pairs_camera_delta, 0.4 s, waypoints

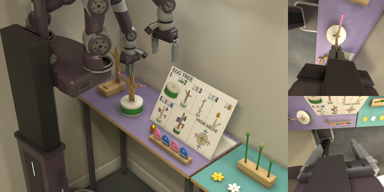R 87 -175 1865, 0 84 54, 74 36 -56, 94. L -68 -113 2253, 0 84 55, 71 -39 59, 9. Base. Camera 2130, 0 -84 -54

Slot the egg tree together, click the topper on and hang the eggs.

R: position x=+0 y=+0 z=+0 rotation rx=+0.0 ry=+0.0 rz=-0.1 | L: position x=+0 y=+8 z=+5 rotation rx=+0.0 ry=+0.0 rz=-0.1 grip=-9 | base forward=+0 left=+0 turn_left=+0.0
